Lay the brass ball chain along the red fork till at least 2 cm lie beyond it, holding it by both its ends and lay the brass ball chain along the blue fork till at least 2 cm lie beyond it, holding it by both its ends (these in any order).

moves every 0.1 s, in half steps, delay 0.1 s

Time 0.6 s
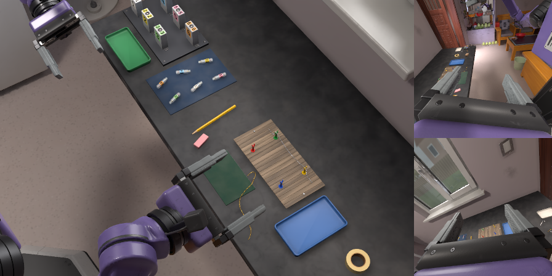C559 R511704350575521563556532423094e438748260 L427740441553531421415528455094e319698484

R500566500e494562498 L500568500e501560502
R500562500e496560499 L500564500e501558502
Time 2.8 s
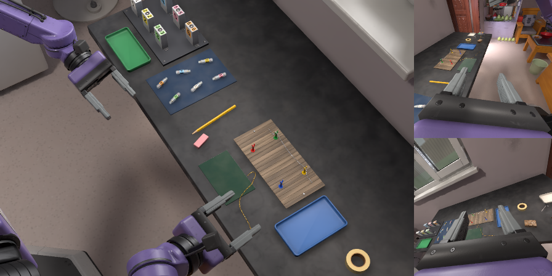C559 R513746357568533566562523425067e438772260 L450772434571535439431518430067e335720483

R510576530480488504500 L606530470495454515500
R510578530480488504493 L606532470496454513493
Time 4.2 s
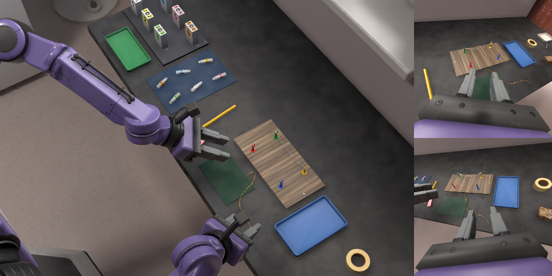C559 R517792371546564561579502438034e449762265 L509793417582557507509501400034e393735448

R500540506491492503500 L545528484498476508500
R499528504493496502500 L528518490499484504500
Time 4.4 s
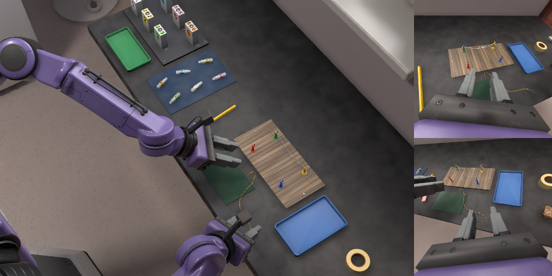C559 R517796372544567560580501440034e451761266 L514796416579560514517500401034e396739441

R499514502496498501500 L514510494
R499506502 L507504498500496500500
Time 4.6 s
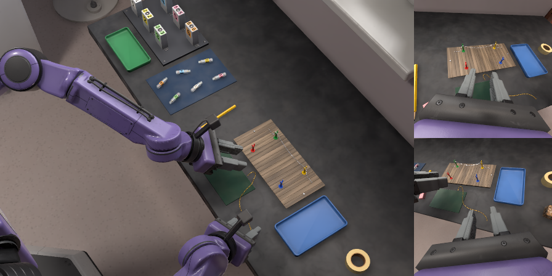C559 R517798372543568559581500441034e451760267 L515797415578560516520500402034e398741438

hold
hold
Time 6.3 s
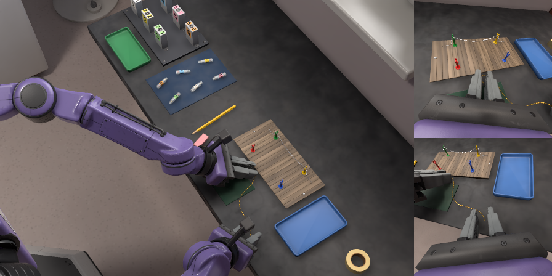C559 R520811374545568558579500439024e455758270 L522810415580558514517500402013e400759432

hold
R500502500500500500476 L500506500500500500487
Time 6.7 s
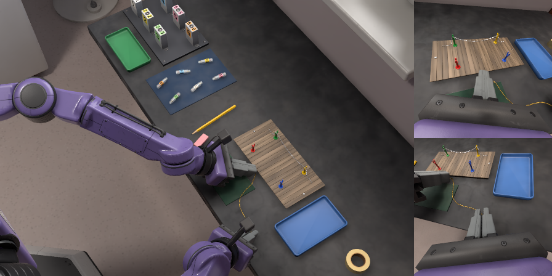C559 R519811374545568558579500439000e455758270 L522810415581557514517500402000e400758432

L500506500499500502500
hold
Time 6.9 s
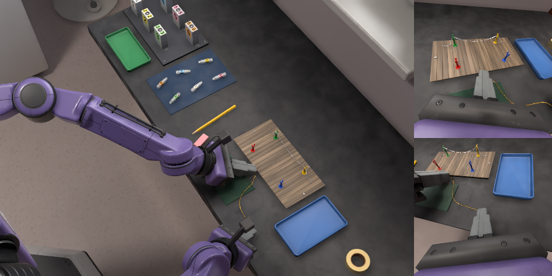C559 R519811374545567558579500439000e455758269 L522810415581557514517500402000e400758432

hold
R502496501 L500502500
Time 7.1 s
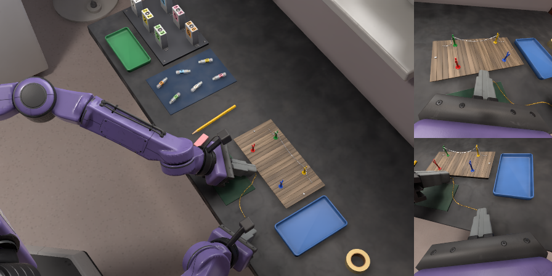C559 R519811374545567558579500439000e455758269 L522810415581558514517500402000e400758432

R502488501 L500494500
R502470501500498500500 L502474501499504502500
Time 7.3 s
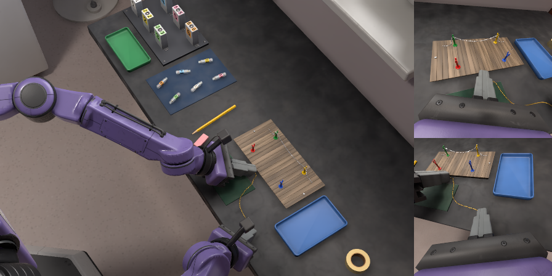C559 R520811374545568558579500439000e455758269 L522810415580558514517500402000e400758432

R501448498500494500500 L501450502500512500500
R497430495500492500500 L500430506500520500500
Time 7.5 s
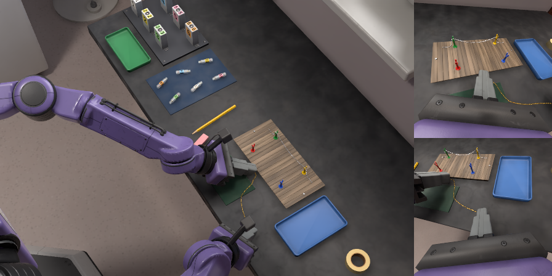C559 R520807373544568559580500440000e454759269 L522807415580558512515500401000e400756433

R497418491500488500500 L499418510500530500500
R497426491500486500500 L499424510500536500500
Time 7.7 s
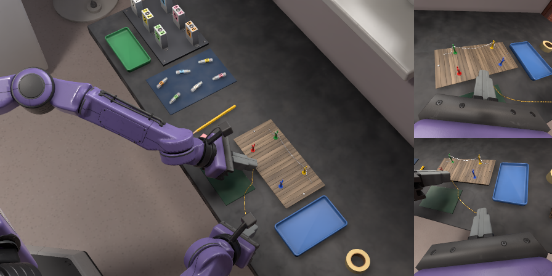C559 R520801373543568560582500442000e453759268 L522801415581558507508500400000e399753437

R499440489500486500500 L501438509498536499500
R498460493500490500500 L502456507498528499500
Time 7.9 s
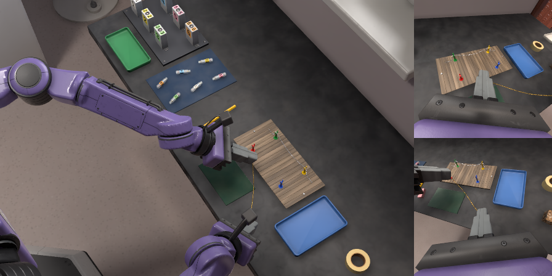C559 R519795372540568562584500446000e452760267 L522795416581558498497500400000e398751442

R499478496500494500500 L501476504498518499500
hold
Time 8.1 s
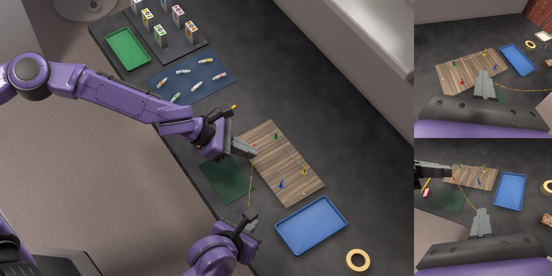C559 R519792371539568563585500448000e452760267 L522792417581558493491500400000e397751443

hold
L500500500
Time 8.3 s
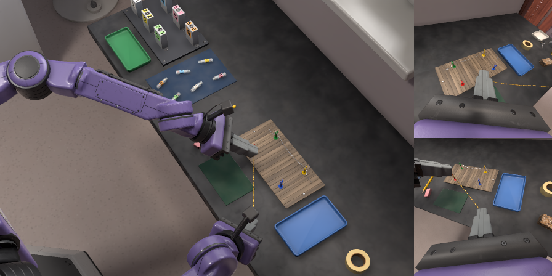C559 R519792371539568563585500448000e452760267 L522792417581558491490500401000e397751444

hold
hold
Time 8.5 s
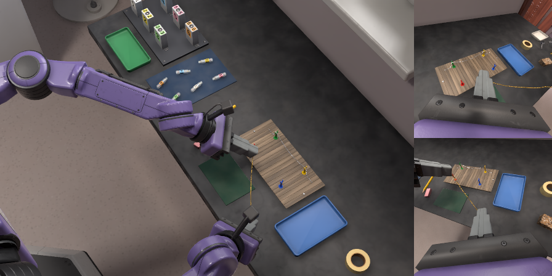C559 R519792371539568563585500448000e452760267 L522792417581558491490500401000e397751444

hold
hold
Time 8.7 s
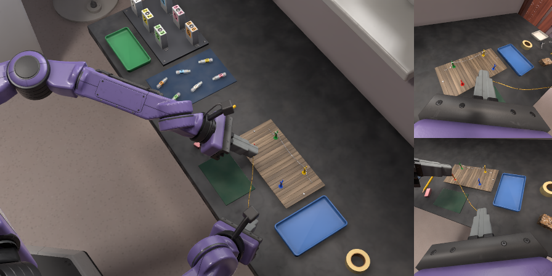C559 R519792371539568563585500448000e452760267 L522792417581558491490500401000e397751444

hold
hold
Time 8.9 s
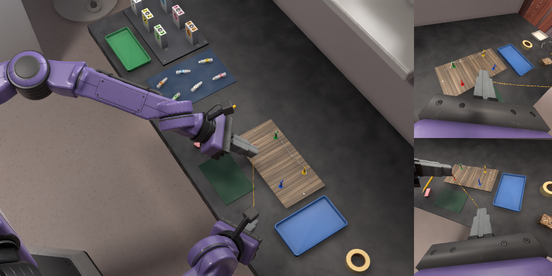C559 R519792371539568563585500448000e452760267 L522792417581558491490500401000e397751444

hold
hold
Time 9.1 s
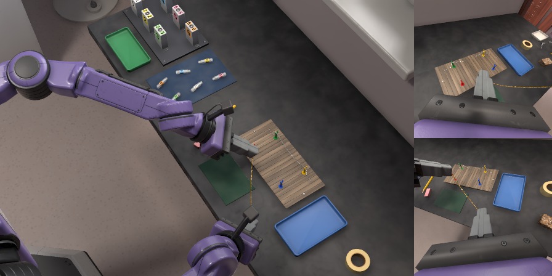C559 R519792371539568563585500448000e452760267 L522792417581558491490500401000e397751444

hold
hold
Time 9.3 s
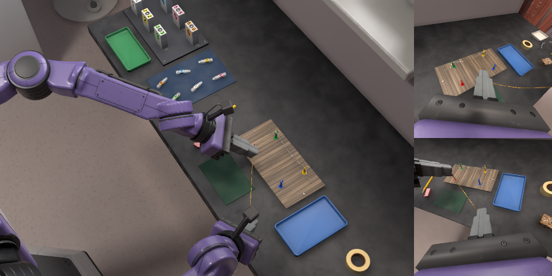C559 R519792371539568563585500448000e452760267 L522792417581558491490500401000e397751444

hold
hold
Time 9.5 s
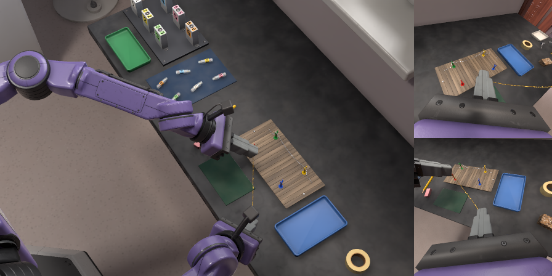C559 R519792371539568563585500448000e452760267 L522792417581558491490500401000e397751444

hold
hold
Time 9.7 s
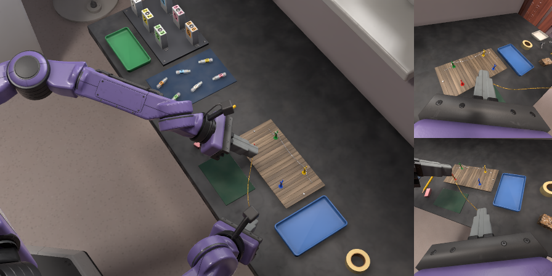C559 R519792371539568563585500448000e452760267 L522792417581558491490500401000e397751444

hold
hold
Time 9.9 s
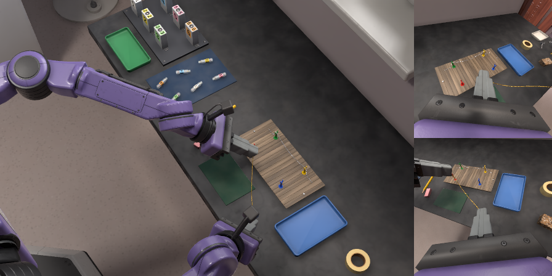C559 R519792371539568563585500448000e452760267 L522792417581558491490500401000e397751444

hold
hold
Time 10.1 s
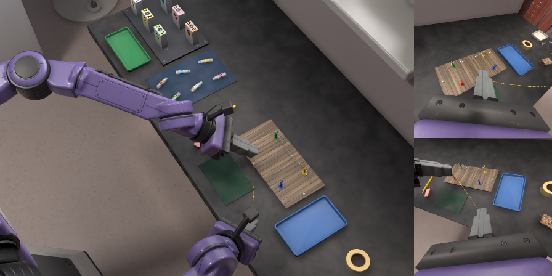C559 R519792371539568563585500448000e452760267 L522792417581558491490500401000e397751444

hold
hold
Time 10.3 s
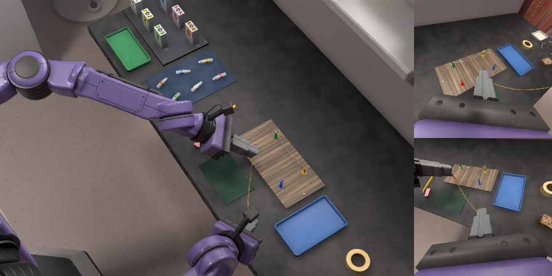C559 R519792371539568563585500448000e452760267 L522792417581558491490500401000e397751444

hold
hold
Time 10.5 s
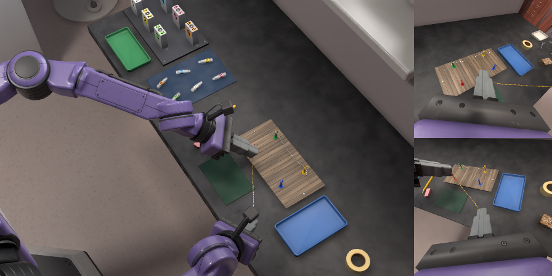C559 R519792371539568563585500448000e452760267 L522792417581558491490500401000e397751444

hold
hold
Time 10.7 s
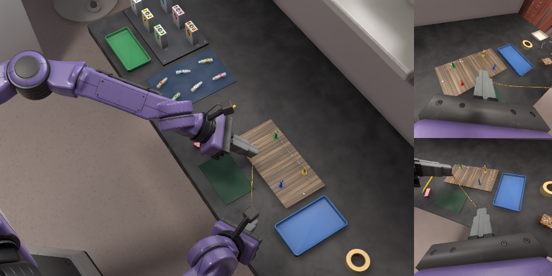C559 R519792371539568563585500448000e452760267 L522792417581558491490500401000e397751444

hold
hold
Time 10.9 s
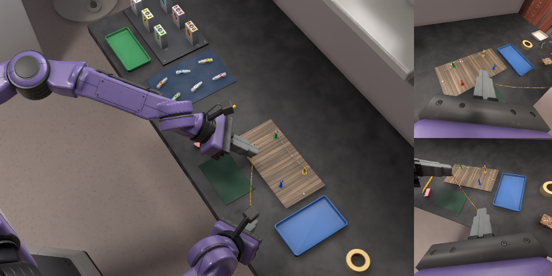C559 R519792371539568563585500448000e452760267 L522792417581558491490500401000e397751444

hold
hold
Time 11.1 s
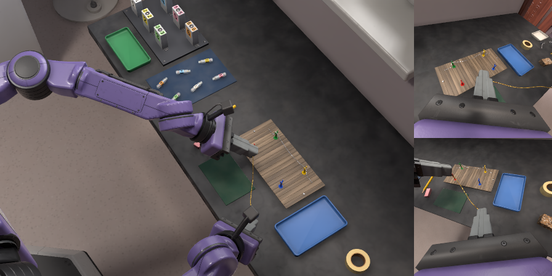C559 R519792371539568563585500448000e452760267 L522792417581558491490500401000e397751444

hold
hold
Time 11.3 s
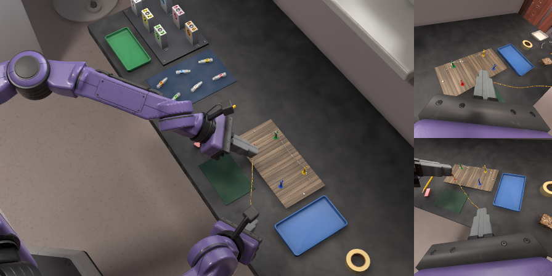C559 R519792371539568563585500448000e452760267 L522792417581558491490500401000e397751444

hold
hold
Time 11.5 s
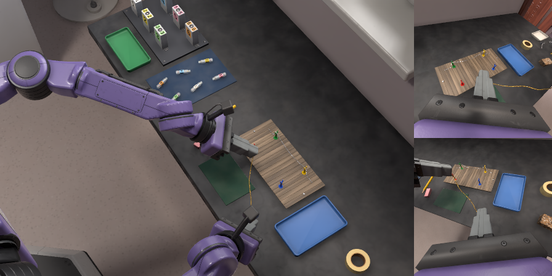C559 R519792371539568563585500448000e452760267 L522792417581558491490500401000e397751444

hold
hold
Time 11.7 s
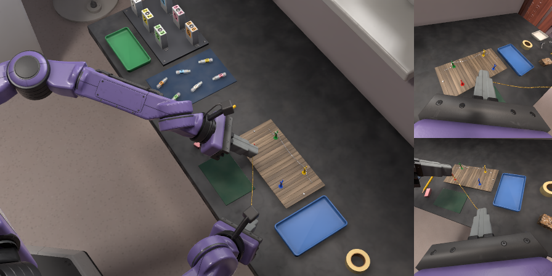C559 R519792371539568563585500448000e452760267 L522792417581558491490500401000e397751444

hold
hold
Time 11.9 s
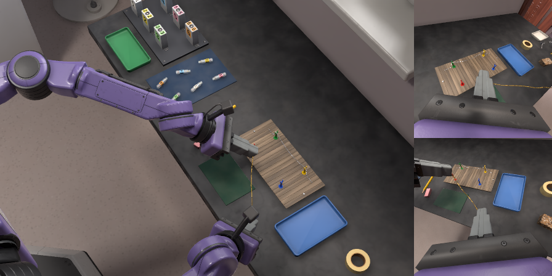C559 R519792371539568563585500448000e452760267 L522792417581558491490500401000e397751444

hold
hold
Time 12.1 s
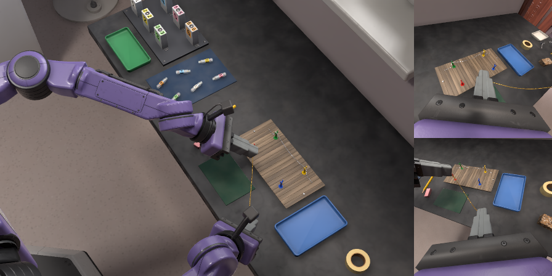C559 R519792371539568563585500448000e452760267 L522792417581558491490500401000e397751444

hold
hold
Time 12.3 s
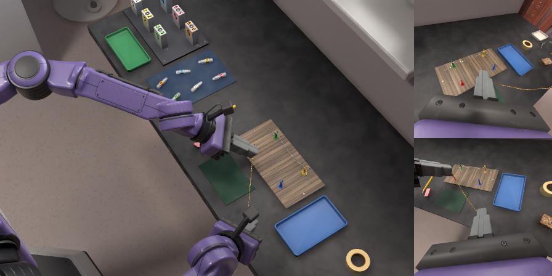C559 R519792371539568563585500448000e452760267 L522792417581558491490500401000e397751444

hold
hold
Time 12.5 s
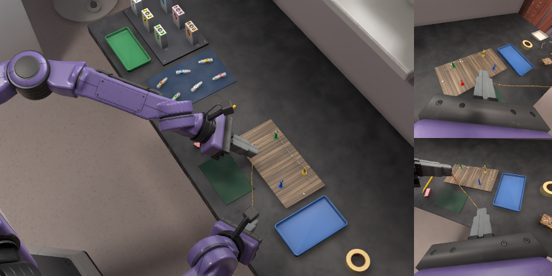C559 R519792371539568563585500448000e452760267 L522792417581558491490500401000e397751444

hold
hold
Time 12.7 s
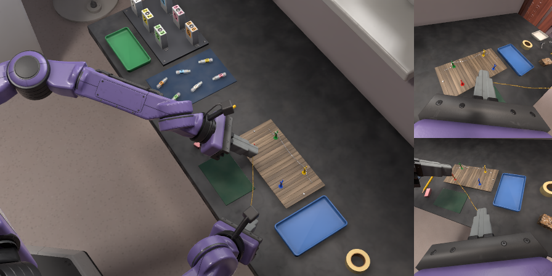C559 R519792371539568563585500448000e452760267 L522792417581558491490500401000e397751444

hold
hold
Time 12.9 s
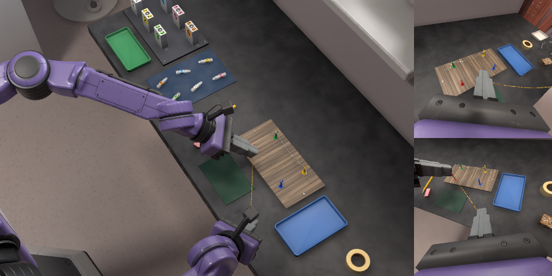C559 R519792371539568563585500448000e452760267 L522792417581558491490500401000e397751444

hold
hold
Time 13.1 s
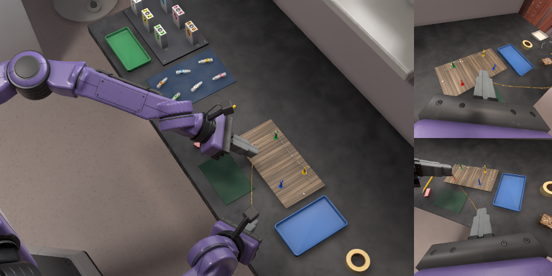C559 R519792371539568563585500448000e452760267 L522792417581558491490500401000e397751444

hold
hold
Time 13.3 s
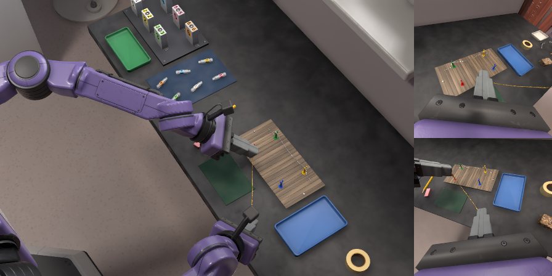C559 R519792371539568563585500448000e452760267 L522792417581558491490500401000e397751444

hold
hold
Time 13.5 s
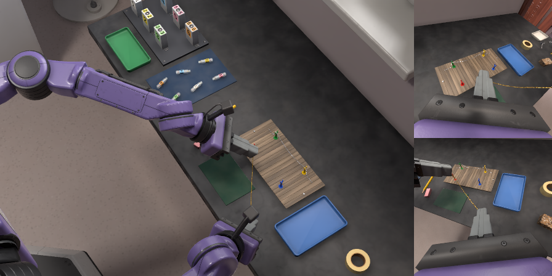C559 R519792371539568563585500448000e452760267 L522792417581558491490500401000e397751444

hold
hold
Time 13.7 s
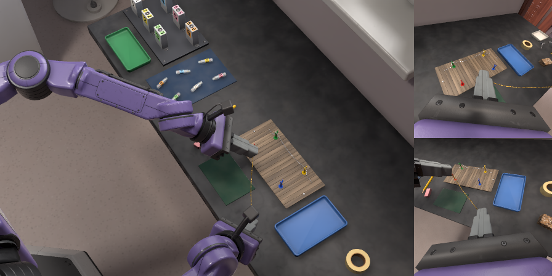C559 R519792371539568563585500448000e452760267 L522792417581558491490500401000e397751444

hold
hold
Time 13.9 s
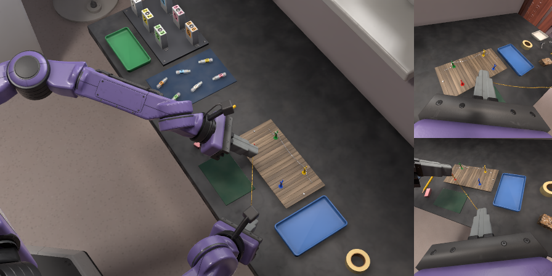C559 R519792371539568563585500448000e452760267 L522792417581558491490500401000e397751444

hold
hold
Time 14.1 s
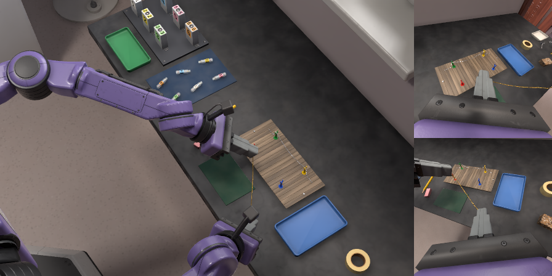C559 R519792371539568563585500448000e452760267 L522792417581558491490500401000e397751444

hold
hold
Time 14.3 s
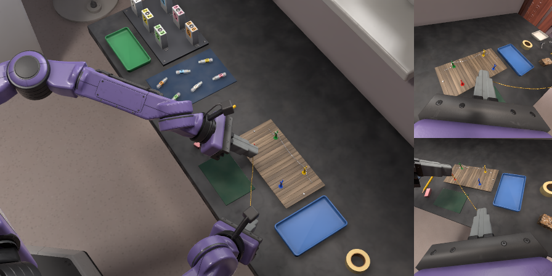C559 R519792371539568563585500448000e452760267 L522792417581558491490500401000e397751444

hold
hold
